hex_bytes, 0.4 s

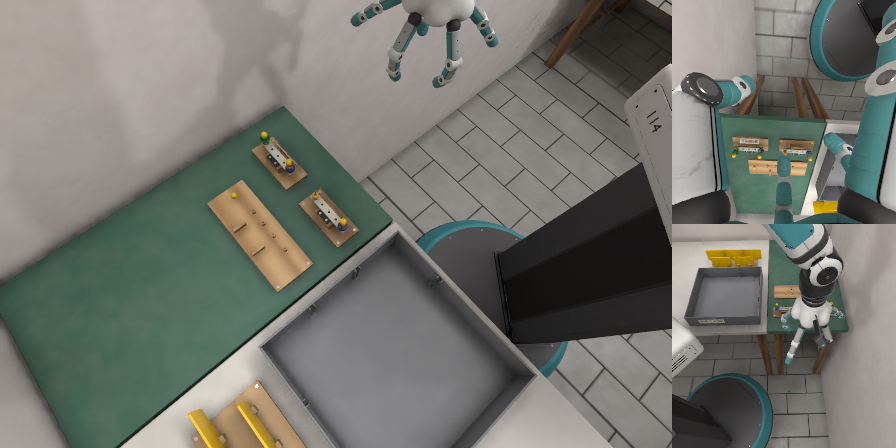R 156 454 483, 0 100 0, -17 0 -99, 100, tips 0 -58 147, 112 -37 129, 34 47 146, -34 47 147, -112 -36 129. Camera 1458, 4 93 37, 100 -4 0

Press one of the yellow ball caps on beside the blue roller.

8027FF9A08008008005E1800800800800800800800800800800800800800800800
